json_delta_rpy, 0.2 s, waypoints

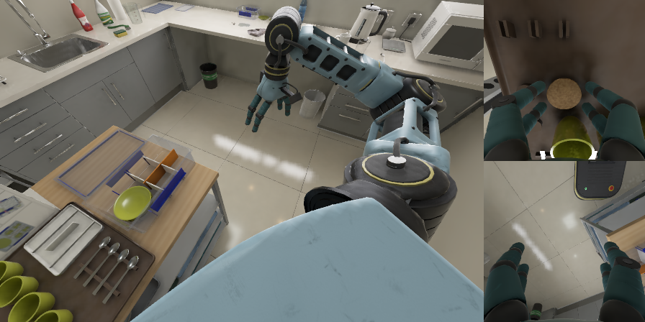R 399 -330 231, 0 0 -100, 0 100 0, 112, tips 19 -66 131, 19 66 131, -19 66 131, -19 -66 131. L 219 461 27, 0 0 -100, 87 50 0, 56, tips 18 37 131, 19 -35 131, -19 -36 131, -19 36 131. Base. Camera 111 -38 578, 46 -31 -83, -55 -83 0

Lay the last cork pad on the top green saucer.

{"right": {"position": {"x": 0.2, "y": -0.7, "z": -0.4}, "rotation": {"roll": 0.0, "pitch": -0.1, "yaw": 0.0}, "ring": {"ring_x": 0.0, "ring_y": 0.1, "ring_z": 0.0}}, "left": {"position": {"x": 0.0, "y": 0.0, "z": -6.0}, "rotation": {"roll": 0.2, "pitch": -0.1, "yaw": 0.0}, "grip": 0.41, "thumb": {"thumb_x": 0.0, "thumb_y": -6.0, "thumb_z": -1.0}, "index": {"index_x": 0.0, "index_y": 8.0, "index_z": -1.0}, "middle": {"middle_x": 0.0, "middle_y": 8.0, "middle_z": -1.0}, "ring": {"ring_x": 0.0, "ring_y": -9.0, "ring_z": -1.0}}, "base": {"forward": 0.0, "left": 0.1, "turn_left": 0.0}}
